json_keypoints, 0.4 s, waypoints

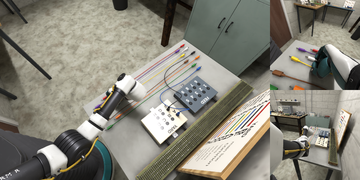R 481 -189 -2, -42 20 -88, 43 90 0, 5, tips 17 32 107, 18 62 107, 7 43 74, -10 40 66, -21 39 59. Base. Camera 292 -471 694, 40 25 -88, 45 -89 -5
{"arm": {"points": [531.7, -212.8, 104.4, 475.4, -200.2, -1.6, 486.2, -177.3, -1.6], "thumb": [17.3, 32.3, 106.7], "index": [17.9, 61.8, 107.5], "middle": [6.6, 43.2, 74.0], "ring": [-9.6, 40.2, 65.9], "little": [-21.5, 39.4, 59.4]}, "base": [0.0, 0.0, 0.000]}

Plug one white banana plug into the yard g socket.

{"arm": {"points": [530.8, -212.6, 96.9, 474.6, -200.1, -9.1, 485.4, -177.3, -9.1], "thumb": [17.2, 32.3, 106.7], "index": [18.0, 62.0, 107.6], "middle": [6.6, 43.3, 74.2], "ring": [-9.6, 40.3, 65.5], "little": [-21.6, 39.5, 59.2]}}
